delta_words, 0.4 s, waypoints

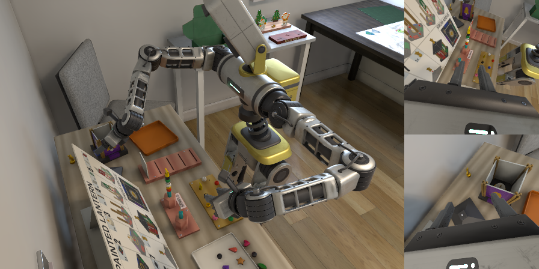R -396 853 978, -67 70 23, 32 0 95, 86. L 25 741 620, -48 58 66, 81 0 59, 32. Base. Camera 1003, -1 64 77, 100 1 0

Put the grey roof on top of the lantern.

R down 58 near 53 ccw 23 L right 0 B500500500
